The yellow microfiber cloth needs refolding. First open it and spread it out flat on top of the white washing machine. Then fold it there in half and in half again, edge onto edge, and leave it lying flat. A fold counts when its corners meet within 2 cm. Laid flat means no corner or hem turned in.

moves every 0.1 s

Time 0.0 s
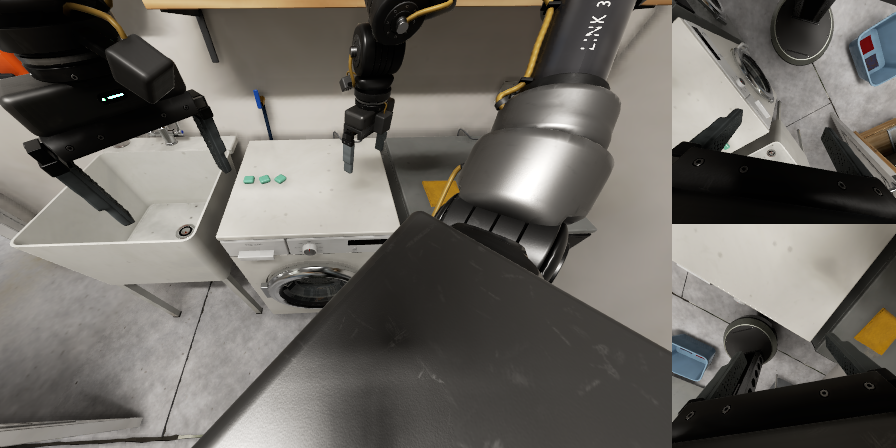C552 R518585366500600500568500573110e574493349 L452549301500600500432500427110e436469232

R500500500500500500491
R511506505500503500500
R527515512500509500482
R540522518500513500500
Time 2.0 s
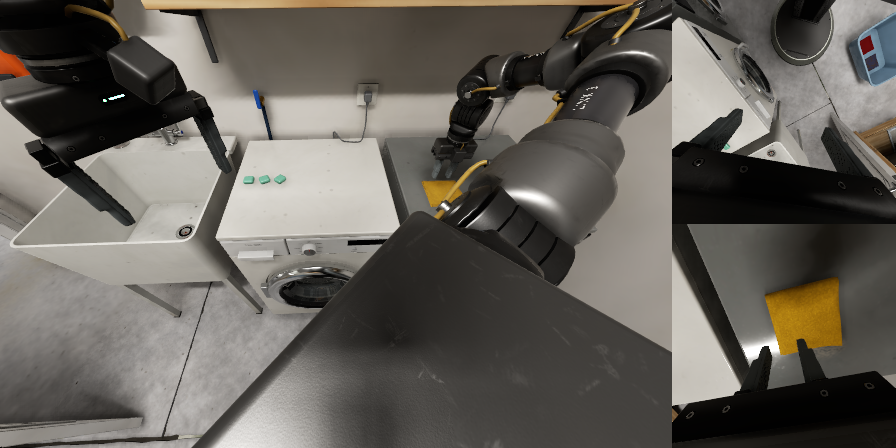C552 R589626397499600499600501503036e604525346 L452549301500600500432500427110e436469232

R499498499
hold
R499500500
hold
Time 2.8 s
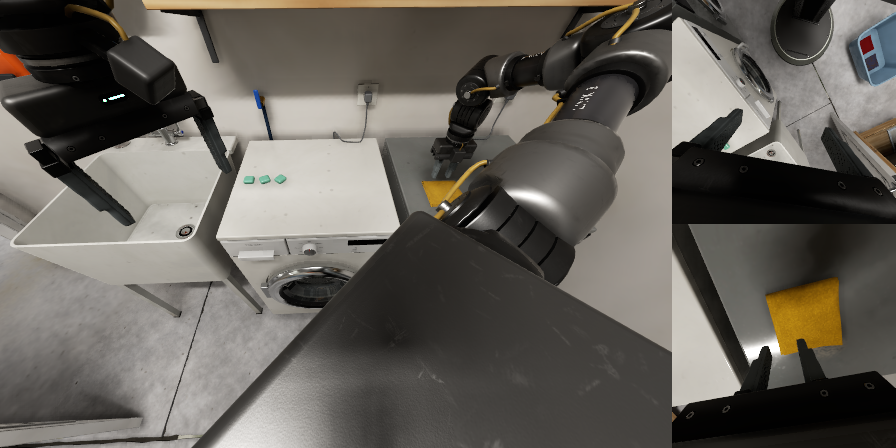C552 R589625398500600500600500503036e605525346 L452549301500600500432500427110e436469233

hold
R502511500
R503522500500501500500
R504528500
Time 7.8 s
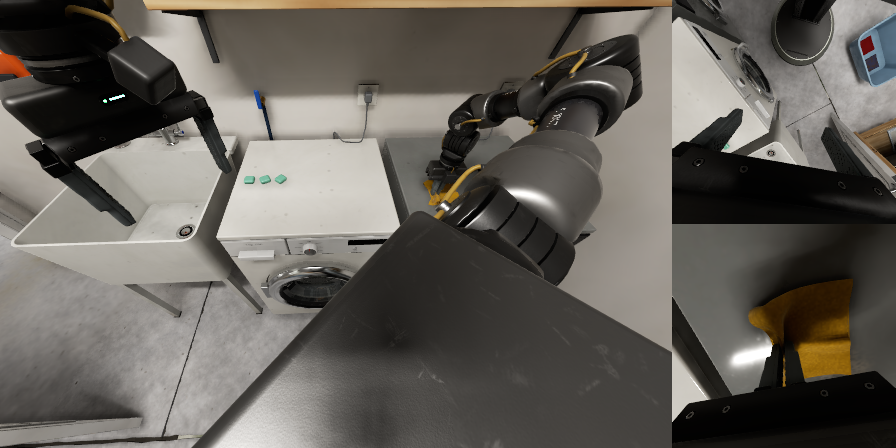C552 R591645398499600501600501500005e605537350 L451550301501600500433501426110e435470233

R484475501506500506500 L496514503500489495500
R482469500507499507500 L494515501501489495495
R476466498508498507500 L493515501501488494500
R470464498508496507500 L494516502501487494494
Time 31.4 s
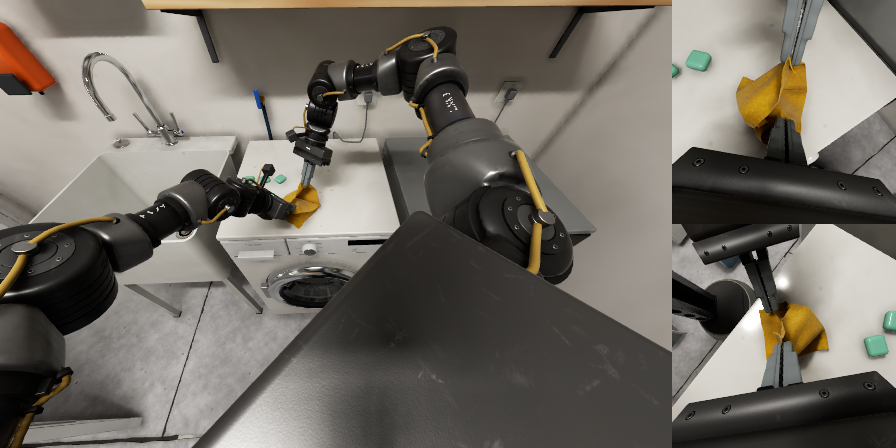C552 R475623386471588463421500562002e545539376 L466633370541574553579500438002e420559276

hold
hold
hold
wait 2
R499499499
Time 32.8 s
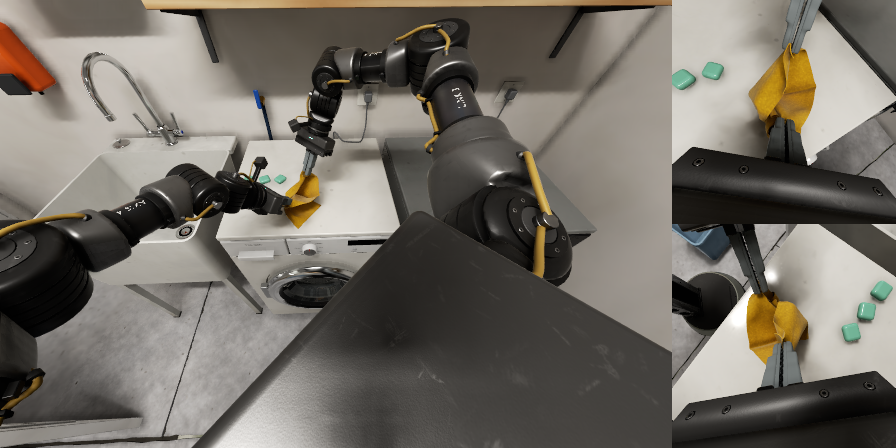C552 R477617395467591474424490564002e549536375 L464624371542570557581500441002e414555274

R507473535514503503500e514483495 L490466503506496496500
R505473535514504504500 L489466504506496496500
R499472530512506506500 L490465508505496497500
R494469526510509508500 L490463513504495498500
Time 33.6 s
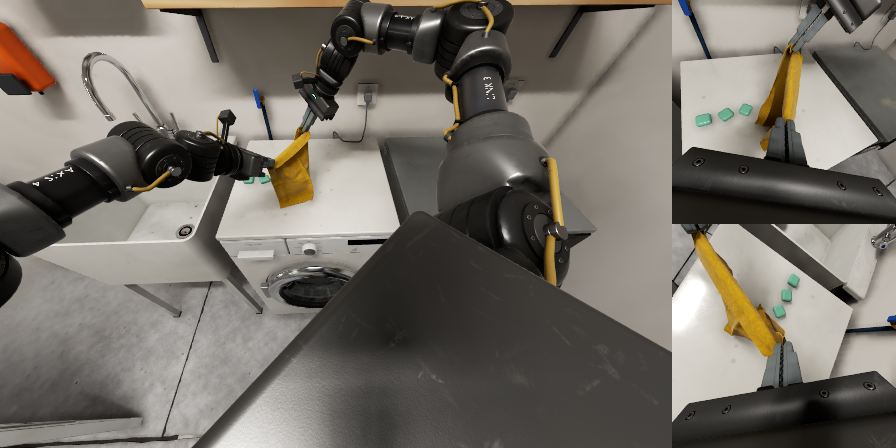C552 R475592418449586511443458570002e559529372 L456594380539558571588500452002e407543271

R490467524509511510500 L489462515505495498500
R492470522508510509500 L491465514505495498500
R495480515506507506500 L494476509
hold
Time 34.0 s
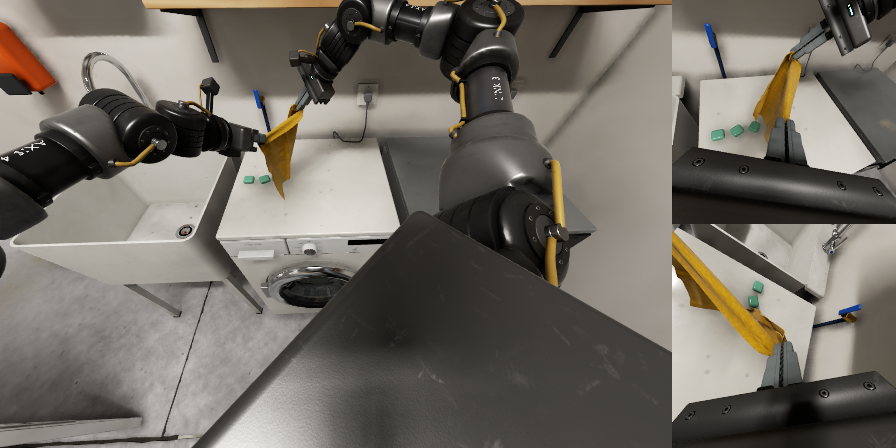C552 R472580427442577526458444571002e562528371 L452580385536553577590500457002e409538271

R500499501
hold
hold
hold
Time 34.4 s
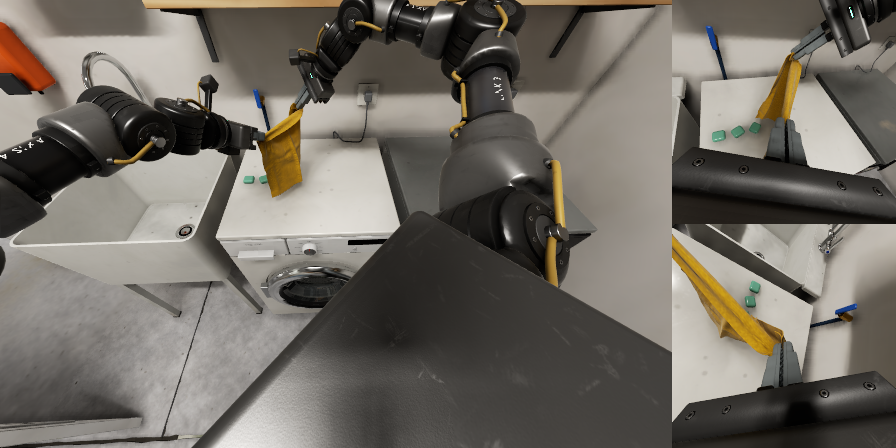C552 R472580427442577527459443571002e562529371 L452580385536553577590500457002e409538271

hold
hold
hold
hold
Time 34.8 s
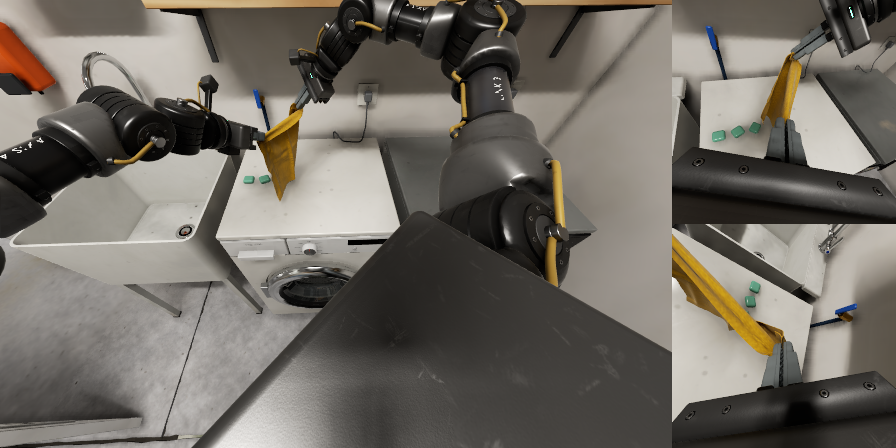C552 R472580427442577527459443571002e562529371 L452580385536553577590500457002e409538271

hold
hold
hold
hold
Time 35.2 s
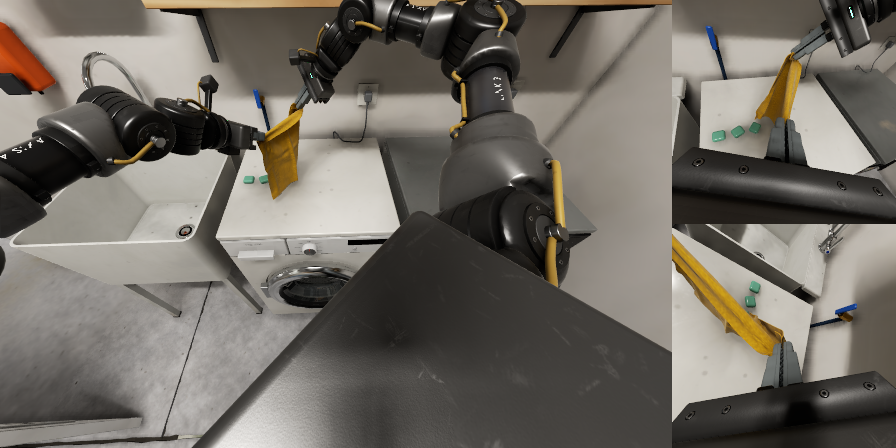C552 R472580427442577527459443571002e562529371 L452580385536553577590500457002e409538271

hold
hold
hold
hold
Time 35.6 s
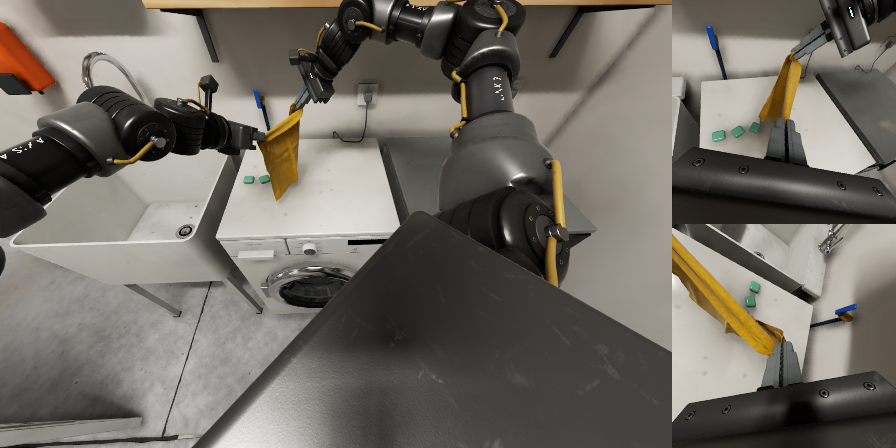C552 R472580427442577527459443571002e562529371 L452580385536553577590500457002e409538271

hold
hold
hold
hold
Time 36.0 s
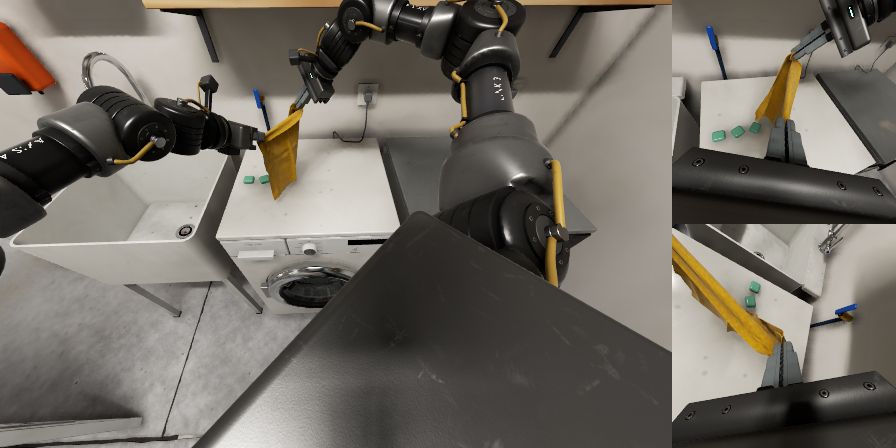C552 R472580427442577527459443571002e562529371 L452580385536553577590500457002e409538271

hold
hold
hold
hold
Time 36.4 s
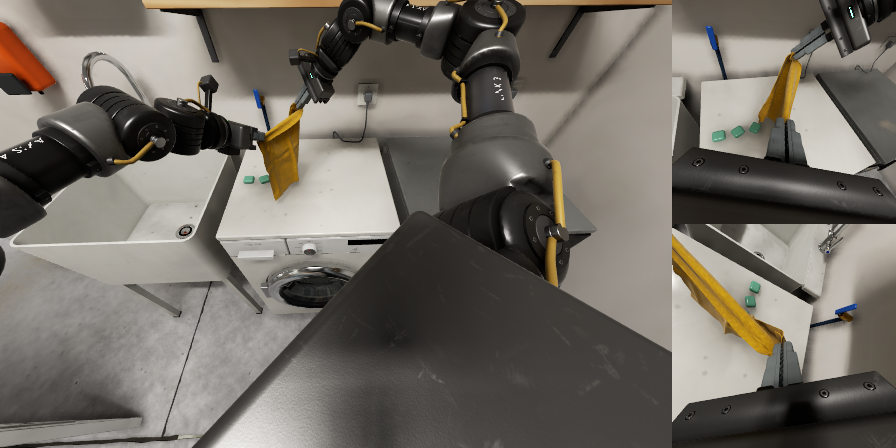C552 R472580427442577527459443571002e562529371 L452580385536553577590500457002e409538271

hold
hold
hold
hold
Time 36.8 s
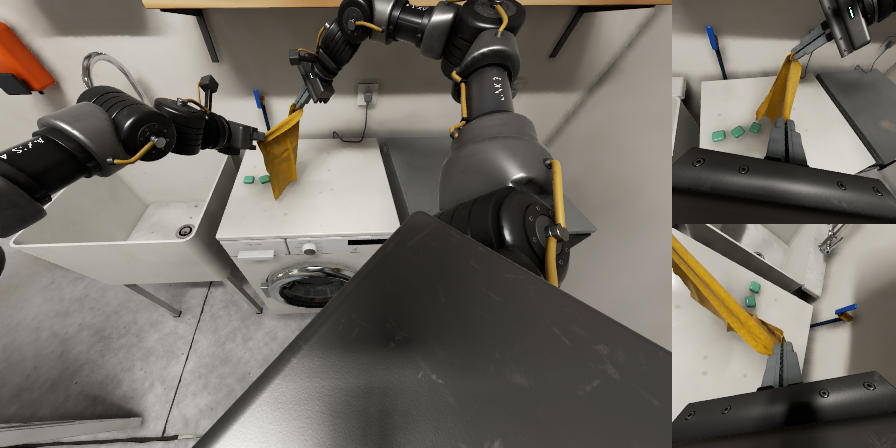C552 R472580427442577527459443571002e562529371 L452580385536553577590500457002e409538271

hold
hold
hold
R500501500488515505500e500499500
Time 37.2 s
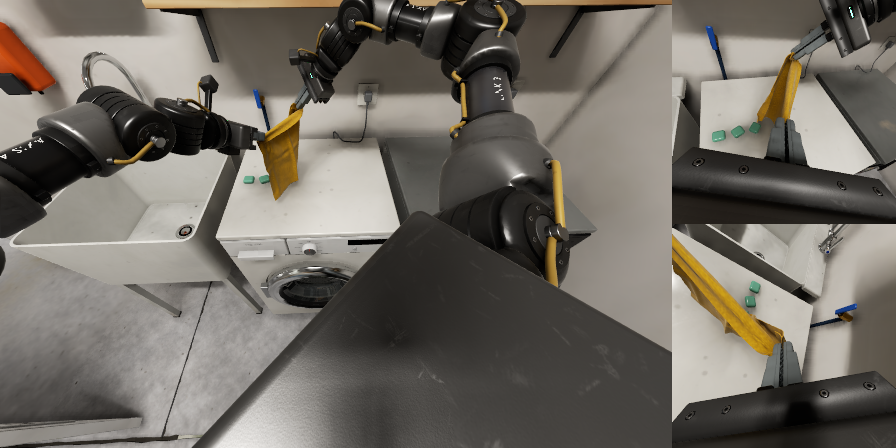C552 R472580427442577527459443571002e562529371 L452580385536553577590500457002e409538271

R500501500476531511500
R500500499471538513500
R500500499471539514500
R500500499470539514500 L500500500
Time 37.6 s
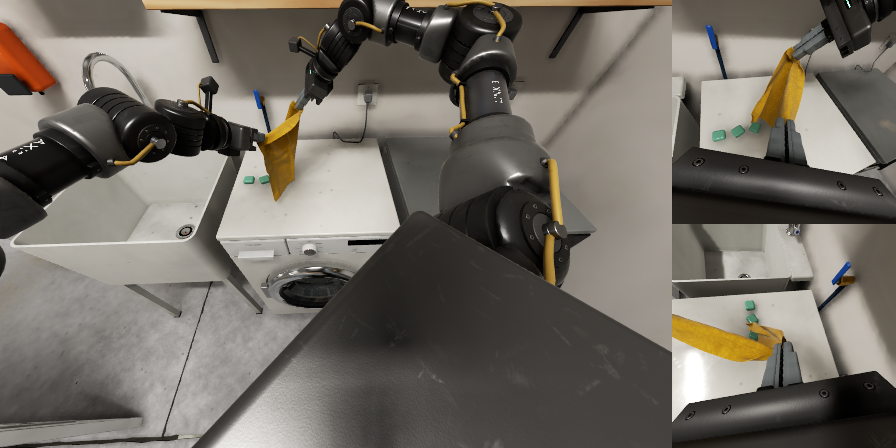C552 R472581427442577528508472596002e562531372 L452581385536553577590500457002e409538271

R500500500470539514500
R500499500470539514500e499504501
R500500499470539514500
R499499499470539514500
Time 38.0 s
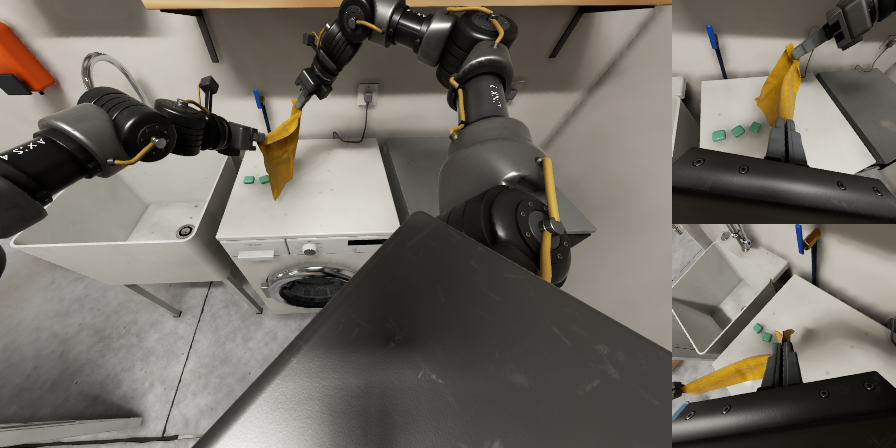C552 R472580427442576527560518578002e562533372 L452581385536553577590500457002e409538271

R499500499470539513500
R500500500470539513500e498503501
R500500500471537513500
R502499503478528510500
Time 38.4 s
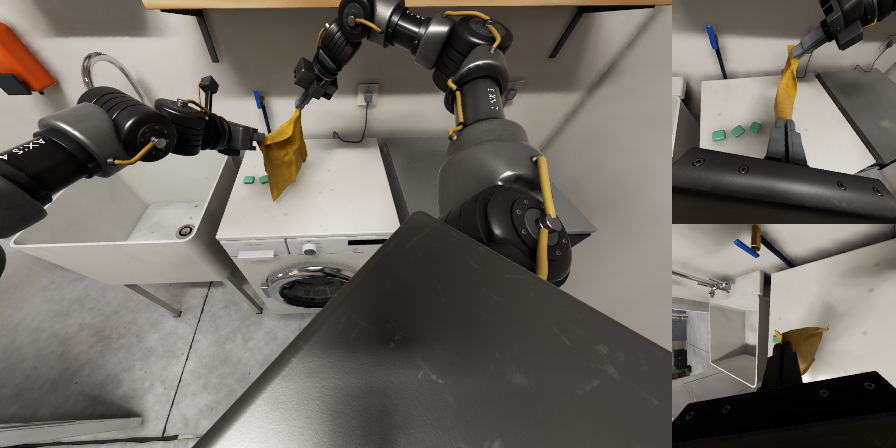C552 R472581427442577527581554522002e562535373 L452581385536553577590500457002e409538271

R504500506485516507500
R504500509488510505500
R504500509489508504500
R503499509490509504500
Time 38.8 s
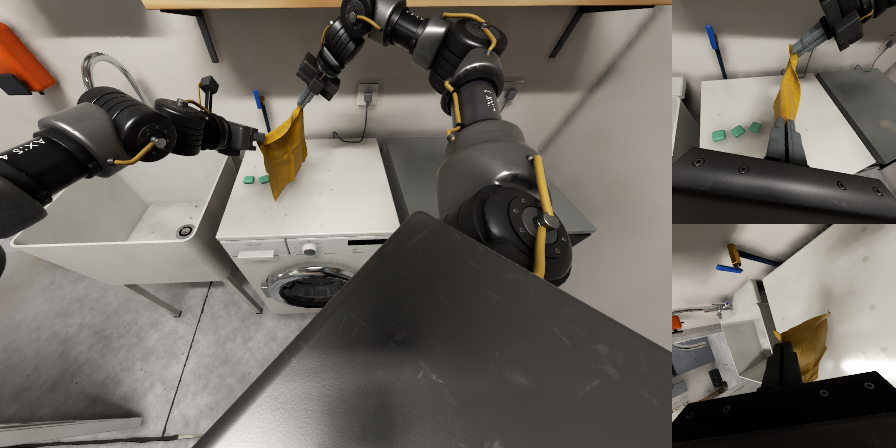C552 R473581430440577523578562496002e560536373 L452581385536553577590501457002e409538271

R504500508491508504500
R503500505494505503500
hold
R500499500
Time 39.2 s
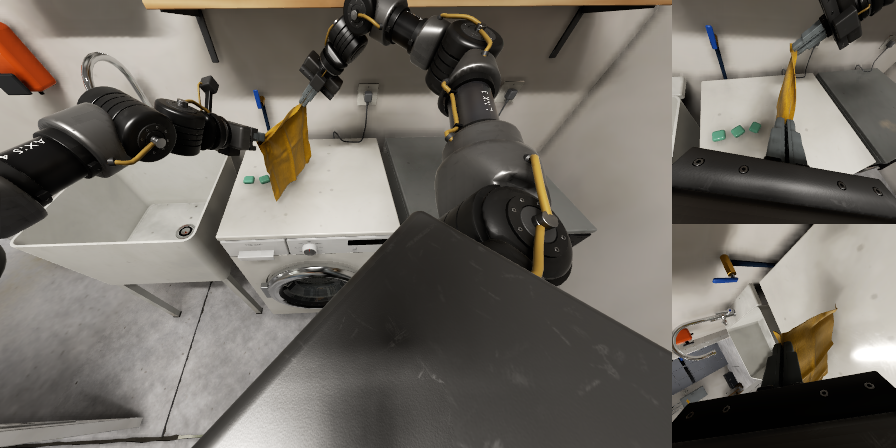C552 R474581433439576521575564484002e559536374 L452581385536553577590500457002e409538271

hold
hold
hold
hold
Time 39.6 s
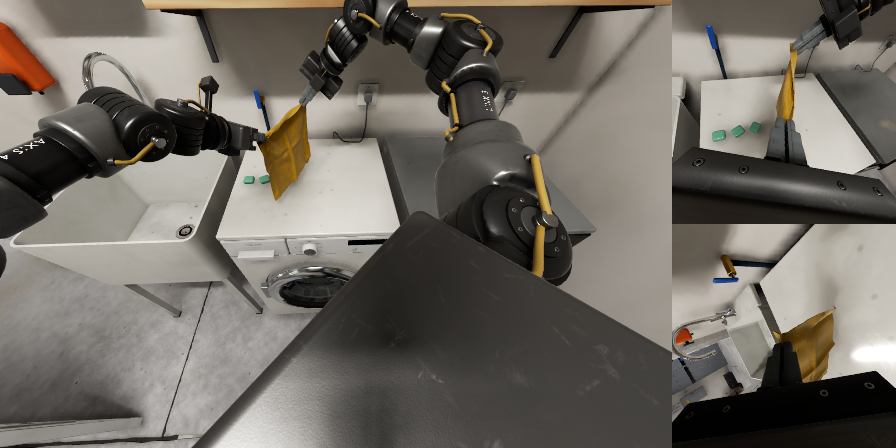C552 R474581433439576521575564484002e559536374 L452581385536553577590500457002e409538271

hold
hold
hold
hold
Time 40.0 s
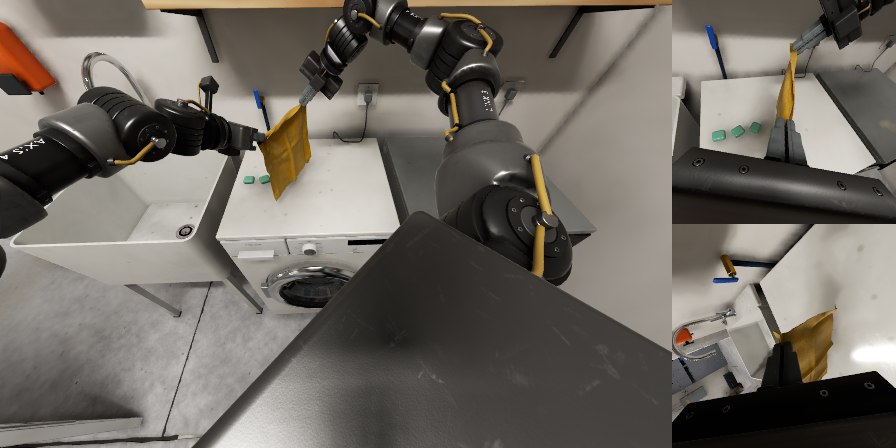C552 R474581433439576521575564484002e559536374 L452581385536553577590500457002e409538271

hold
hold
hold
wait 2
R488503506500501501500 L488502505502500499500
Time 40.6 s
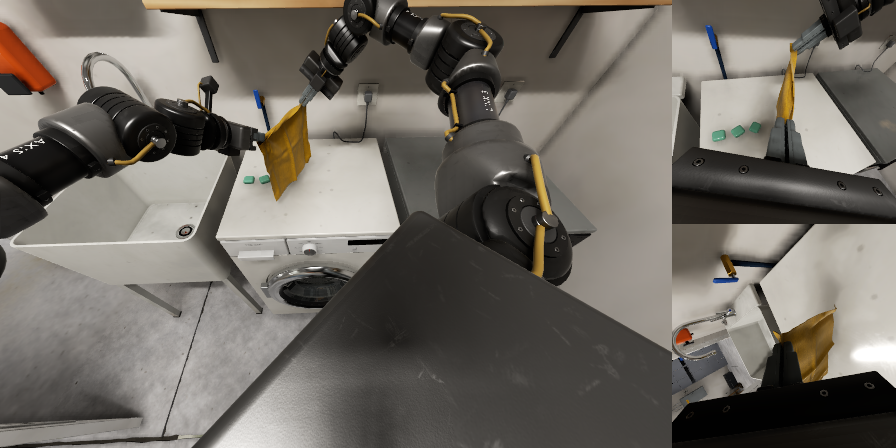C552 R474581433439576521575565484002e559536374 L452581385536553577590501457002e409538271

R477505512501501502500 L477505510503500498500
R470508515502500503500 L469508513504499497500
R473509514502500503500 L471509512504499498500
R493512504500499502500e497505501 L492513503501500500500
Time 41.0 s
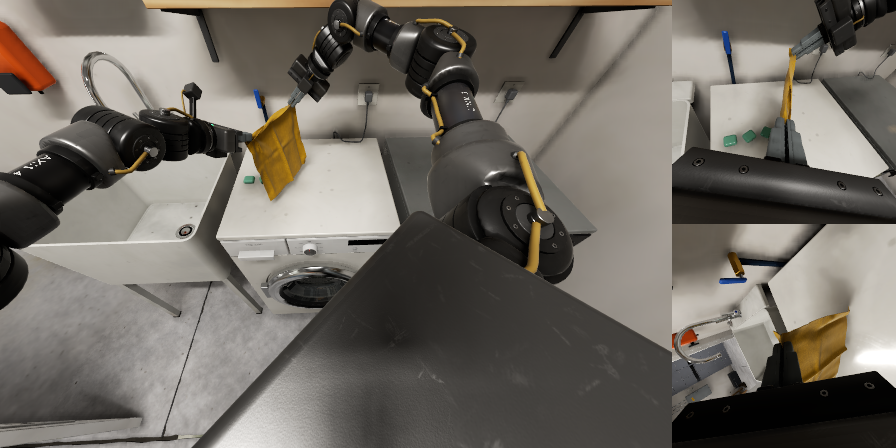C552 R464584438436574522572567485002e550538375 L441584390537548580591500458002e409544271

R515515493498498501500 L515516493498500502500
R529518488497498501500 L529519487496500502500
R531519487497498501500 L530519486496500502500
R528518487497498500500 L528518487497500501500
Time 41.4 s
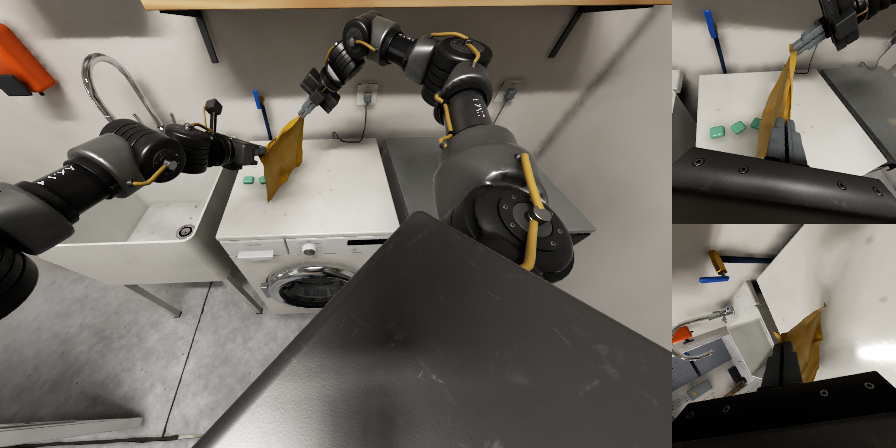C552 R473592434435574518572568485002e557542375 L451592386536552577590500457002e408546272

R528517486496497499500 L527517486498500501500
R529515485496497499500 L528515485498500501500
R531515485496498499500 L530515484
R531517486497498499500 L530517486
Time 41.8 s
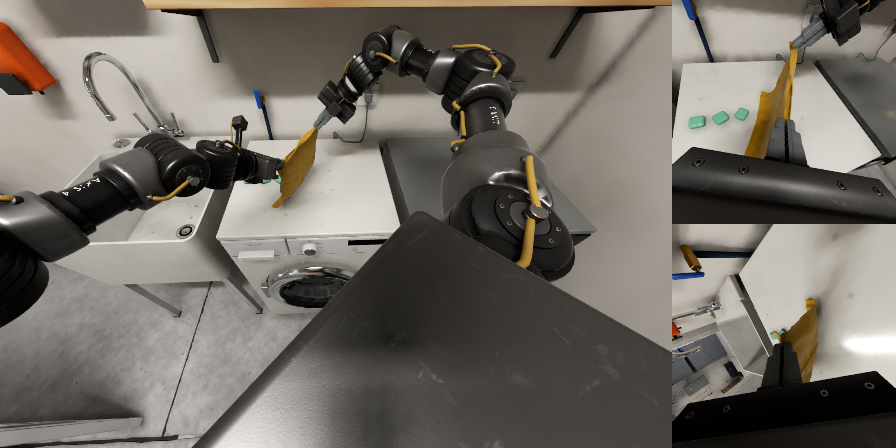C552 R486598428435575512573566484002e569546372 L463599380536554576590500457002e409548272

R528521487497498499500 L527521488
R526524488497498499500 L525524488e505512503
R525525488497498499500 L525525487501500499500e504513502
R526524488497498500500e519505492 L526524487e505516504
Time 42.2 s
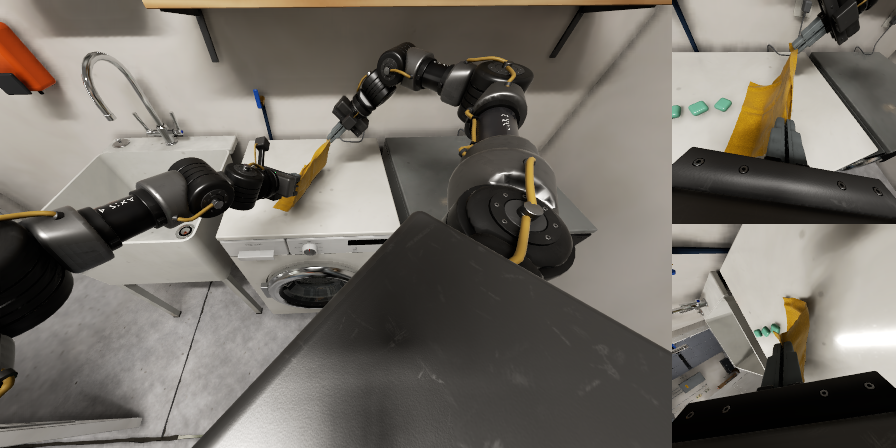C552 R497608423436576507575564484002e578549369 L474608375536553576590500457002e412552273

R527525487497498500500 L526525487
R527529487496498500500 L527529487502500499500
R528536487496498499500 L527537486504500499500
R528539488496498499500 L528539487505500498500
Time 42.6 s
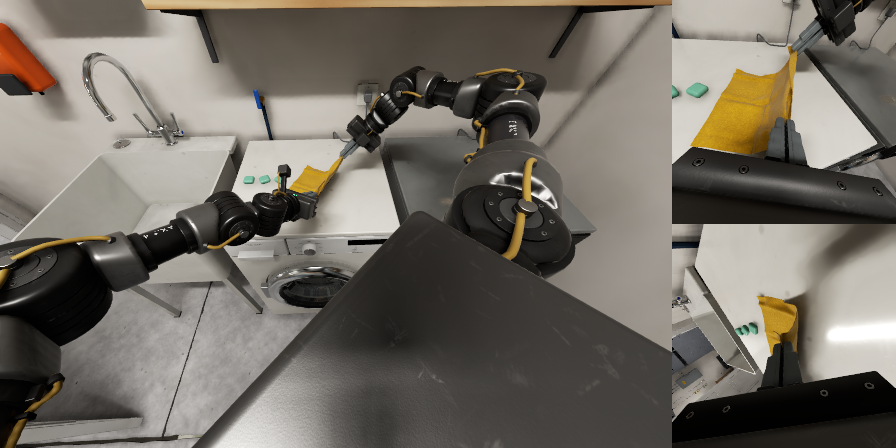C552 R508621418436577501575563482002e585552365 L485621370537550578590501457002e415563274

R528538488497498499500 L527538487504500498500e511543496
R524533489497498499500 L523533488503500498500e510542494
R518526491497498499500 L517527490503499498500e509538493
R514522493497498499500 L513523493503499499500e509533492
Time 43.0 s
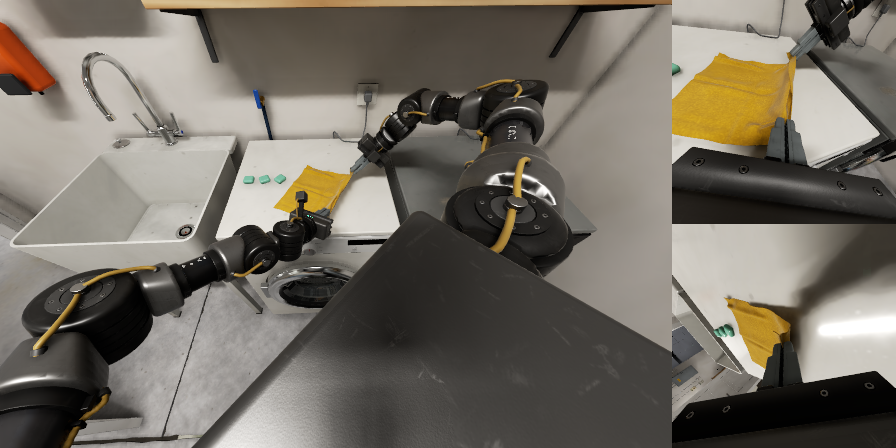C552 R516634414437577495577562482002e588555363 L494634366538545581591500458002e419579272

R513523494498499499500 L513523493502500499500e510534490
R514523494498499499500 L513522493502500499500e511532490
R514521494498499499500 L513521493502500499500e511526492
R509513496 L508514495
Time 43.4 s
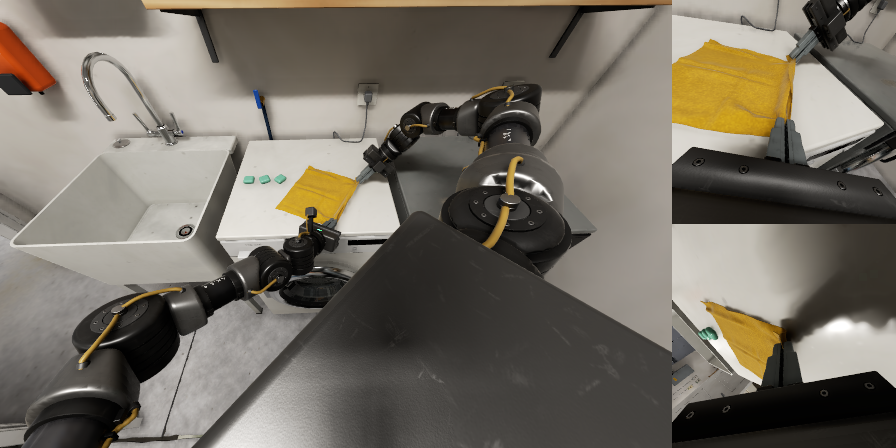C552 R522643411438578492578560482002e588557363 L499643363538543582590500457002e424592268

R503505498
hold
hold
hold
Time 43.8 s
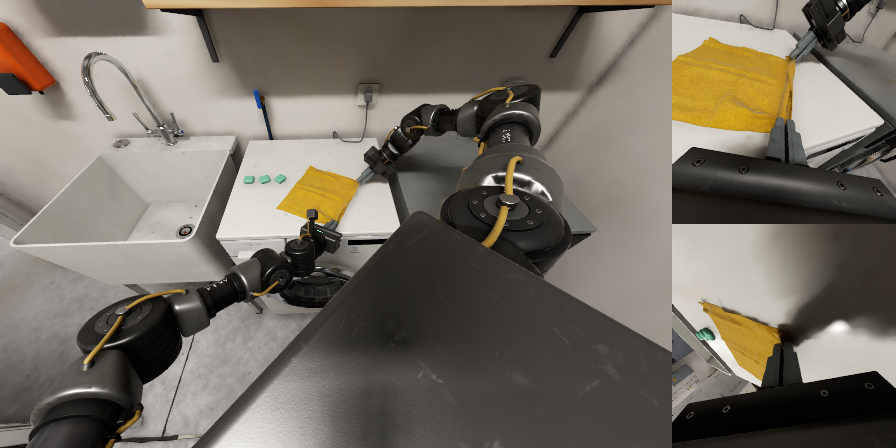C552 R522643411438578492578560482002e589558363 L500643363539542582590500457002e425593268

R497497501500500500514 L500500500500500500514
R495495501500500500524 L500500500500500500526
R493495501
R494496501500500500532 L499499499500500500534
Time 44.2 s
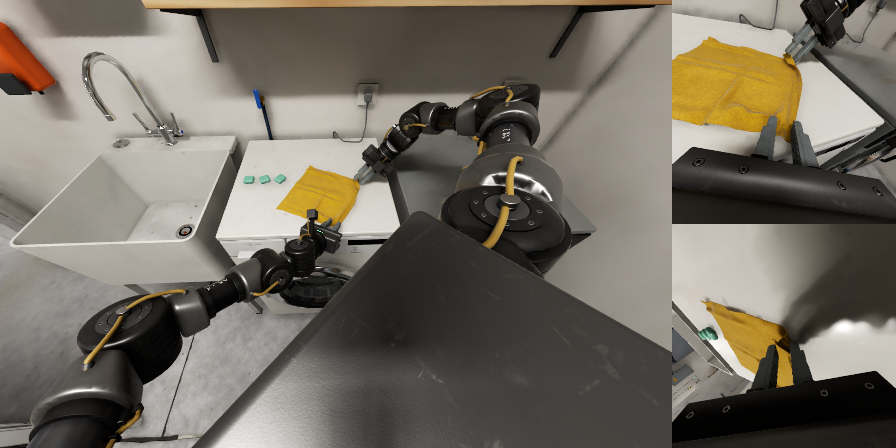C552 R520642411438578492578560482025e588557364 L500644363539542582590500457028e425593268

R495496501 L500498500
R496496501 L500498500
R497498500
hold
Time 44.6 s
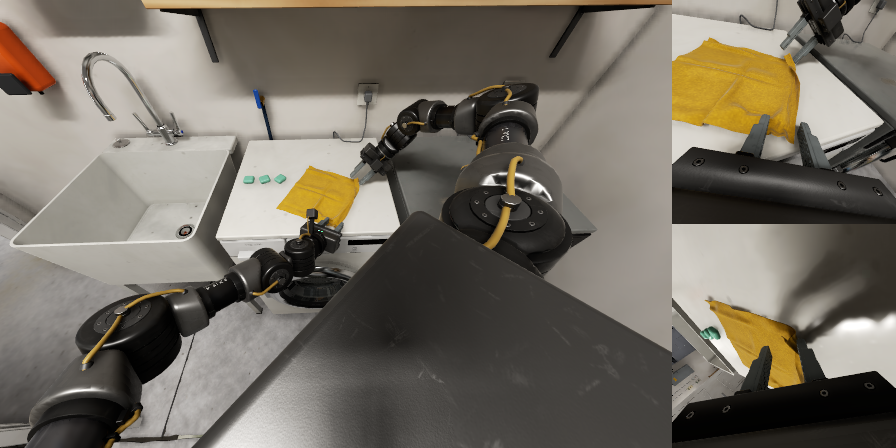C552 R519641412438578492578560481036e587557364 L499643363539542582590500457040e424593268

hold
hold
R501501500498500494500 L500496500
R503503500496501489500 L500493500
R503503501495501486500 L499491500
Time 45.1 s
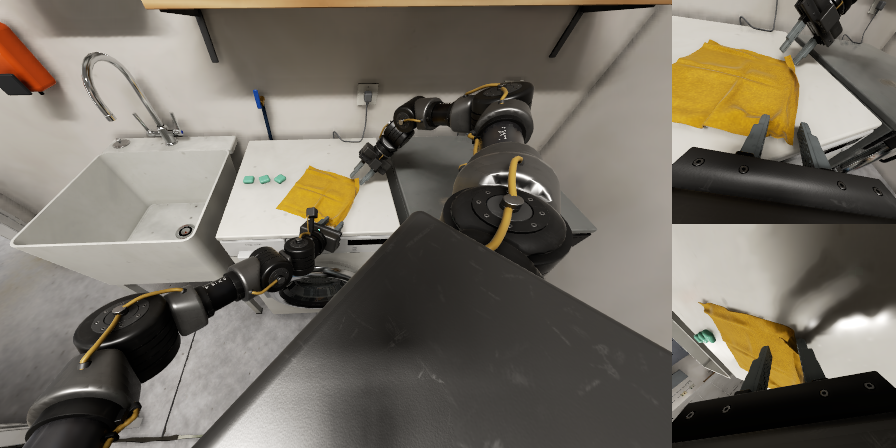C552 R519641412443582490582554480036e584557366 L499642363539542582590500457040e424592269

R503504501495501486500 L499492499
R503503501495500486500 L500492499
R504503500495500485500 L500492500
R505503498497501483500e473492510 L497490502
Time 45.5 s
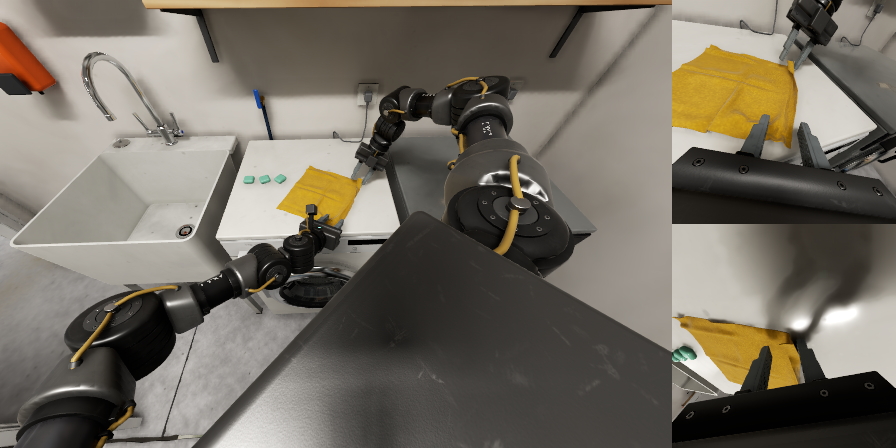C552 R521643412461590484590535476036e574556371 L499638363539542582590500457040e423590269

R506503497499501482500e476491508 L493488503
R507503496500501481500 L491487503
R509503496499501482500 L490488503
R515502493500501489500 L486488506
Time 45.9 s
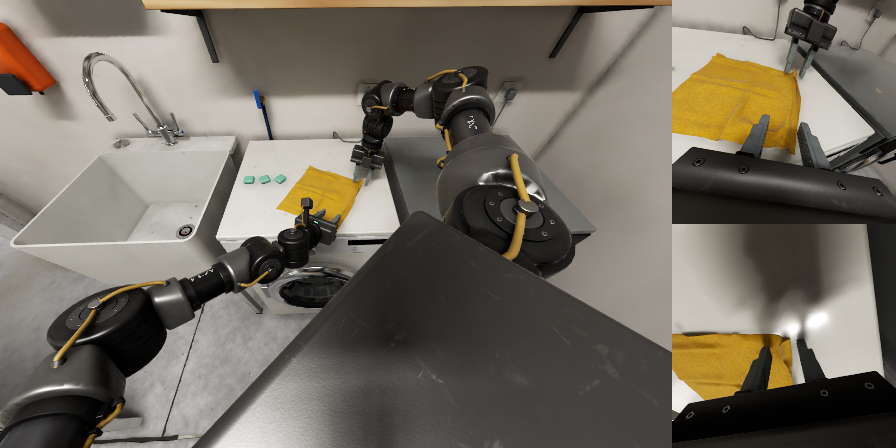C552 R524645411484597483596511474036e564553374 L496634364539542582590500457040e420587270

R522502490 L481488509498500501500
R525502489500500499500 L478489510
R522501490 L477489510498500501500
R518500491 L475492510498500501500
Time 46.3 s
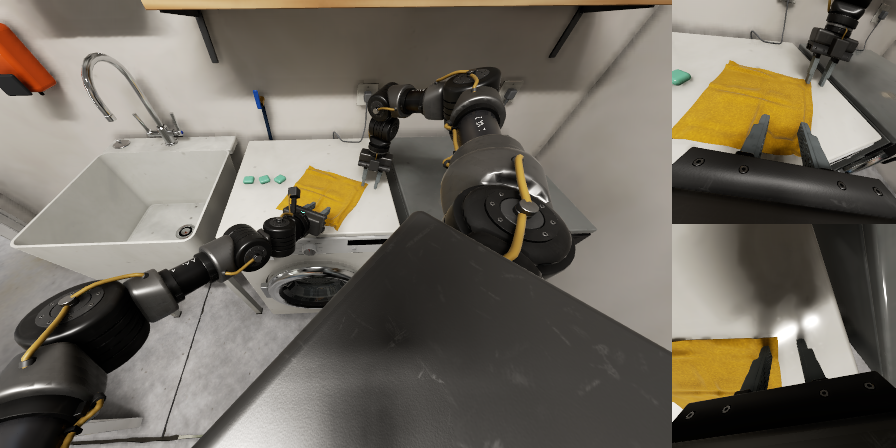C552 R532646407488598483596507473036e571553372 L487629368538545581590500457040e415582270

R515496492501500501500 L473492511497500501500
R506479496506500504500 L476493510
R498464500510501507500 L479493509498500501500
R496470501508501505500 L488495505
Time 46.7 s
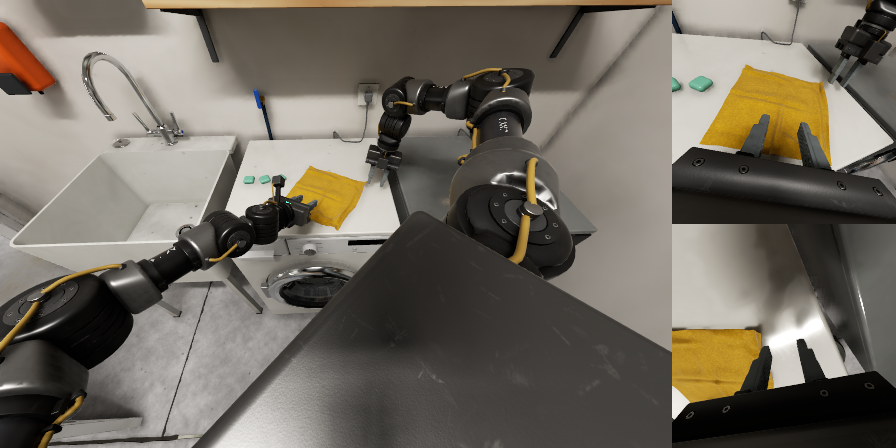C552 R536638405483598490596514474036e583551366 L478627373538548579590500457040e413577270

R498488500504500502500
hold
L499501501
hold
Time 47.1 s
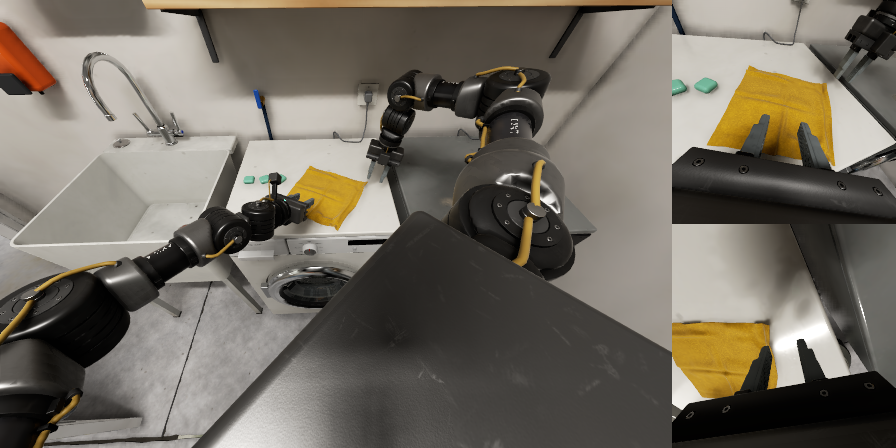C552 R536635405482598494595516474036e586551365 L477626373538548579590500457040e413576270

hold
hold
R500499499 L500499499
hold
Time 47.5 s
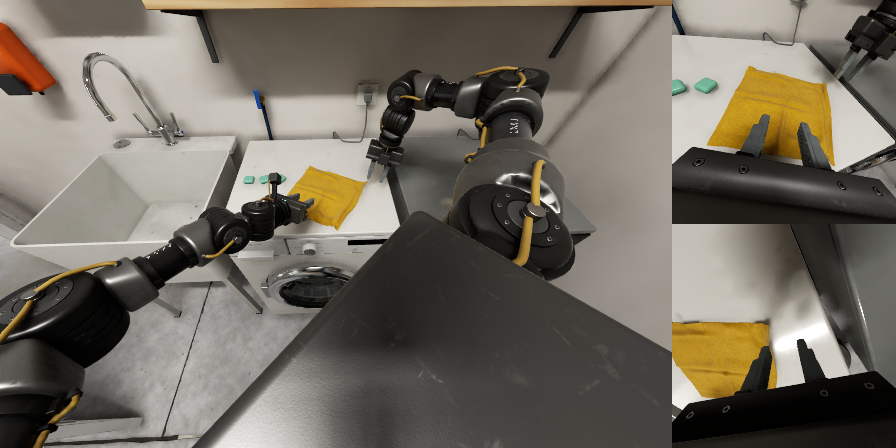C552 R536635406482598494595516474036e586551365 L477626373538548579590500457040e412576270

hold
R495499490501492499497 L496501501499500501497
R488499481502485499500 L491502503499500501496
R484499477502481499496 L488503504
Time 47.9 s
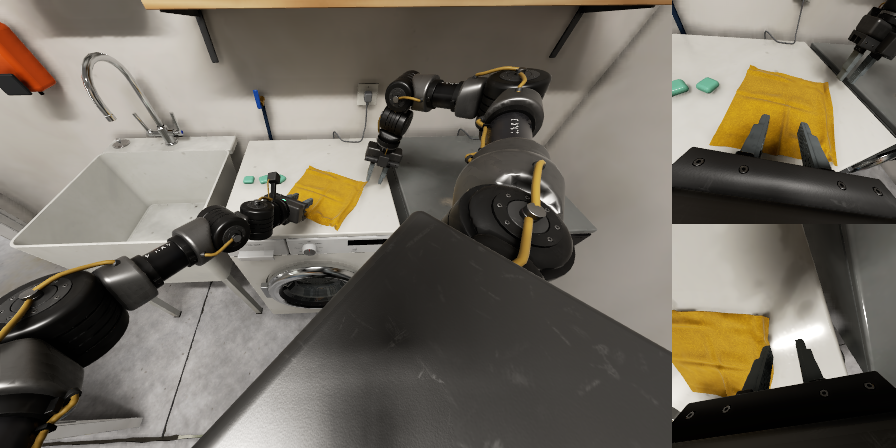C552 R533635402483598493598516484033e586551365 L475626374537549579590500457038e412576270

R484500477502481499496 L487504504499500500496
R484500477502480498500 L488504505498500500500
R485500478503481498500e494496503 L489503505498500501500
R485500478503481499500e494495503 L490503505
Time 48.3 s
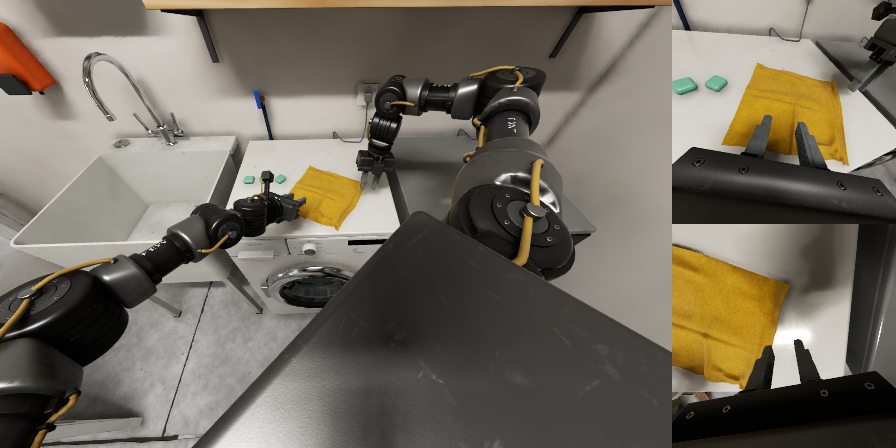C552 R527635393488599493598513512029e584550366 L470628376537551578590500457034e412576270

R485500477502481499495 L488503505499499501496
R485500477502480498500 L488504505
R485500478502481498500 L488503505499500500500
R484500478502481499500 L488503505498500501500
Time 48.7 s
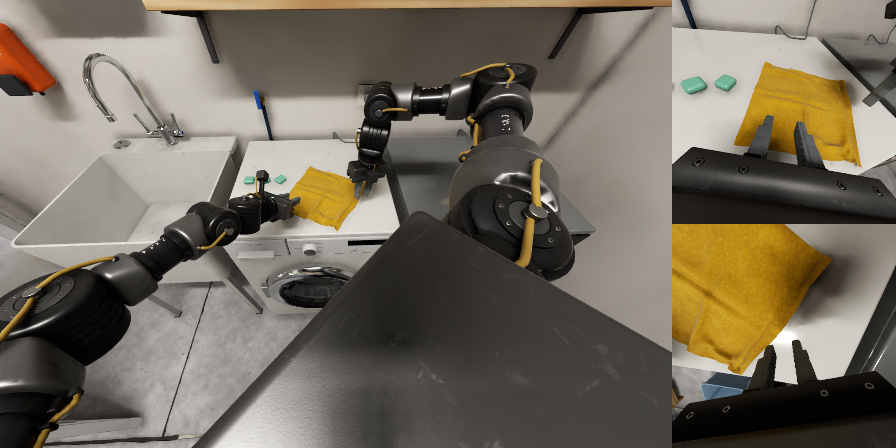C552 R521636384492599493591510539024e580550368 L466630378536552577591500458030e413576271

R485500477502481499496 L488503505498500501496
R485500478503481499500 L489503504
R485500478503481498497 L489503504499500501500
R484500478502481498500e479496507 L489503505
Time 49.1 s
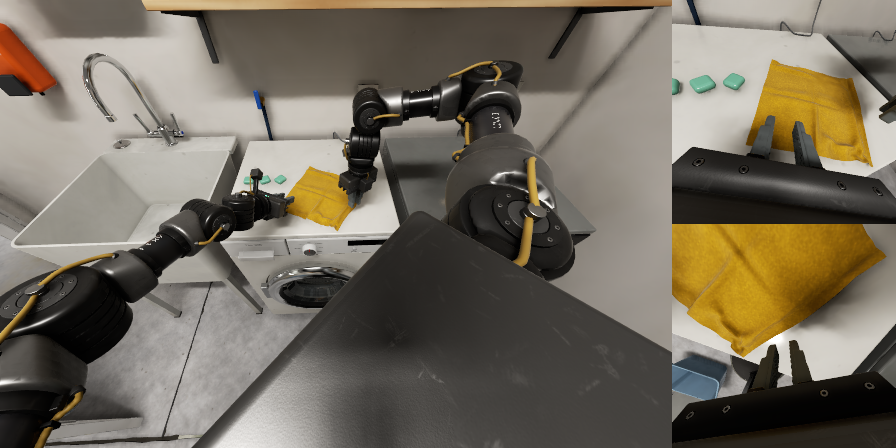C552 R514636375495600496578506563017e574549370 L461632380536555576591500458026e414575271

R484500478502481498500e480494508 L489503505499500501496
R485499478502480499500e478494506 L488504505
R485499477502480499495e475493506 L488503505498500500500
R485500477502481499500e474494506 L488504504
